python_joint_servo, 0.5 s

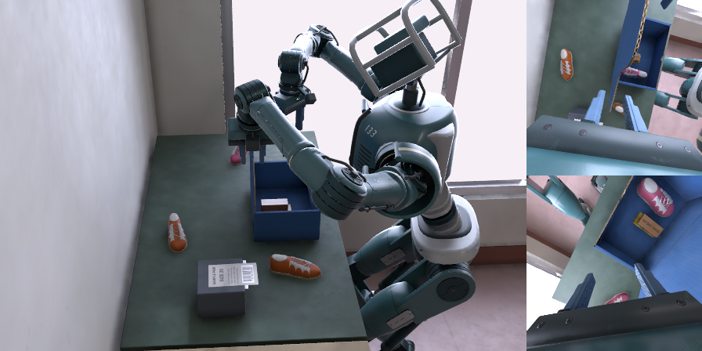R joints 113 38 -85 119 -65 97 -63, 338 -112 199, 0 1 -100, 56 83 1, 71. L joints 133 54 -103 103 -50 89 -29, 402 193 285, 5 -33 -94, -99 -17 1, 33. Torso joints 262. Base. Camera 210 1481 1073, 11 -83 -54, -99 -13 0
right.servo_j([1.966, 0.669, -1.478, 2.078, -1.133, 1.696, -1.095])
right.gripper.move(0.071)
left.servo_j([2.328, 0.951, -1.800, 1.803, -0.878, 1.556, -0.500])
left.gripper.move(0.033)
torso.move(0.262)
base.move(0.000, 0.000, 0.000)

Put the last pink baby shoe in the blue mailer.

right.servo_j([1.950, 0.911, -1.578, 1.971, -1.241, 1.750, -0.929])
left.servo_j([2.328, 0.949, -1.800, 1.801, -0.878, 1.558, -0.500])
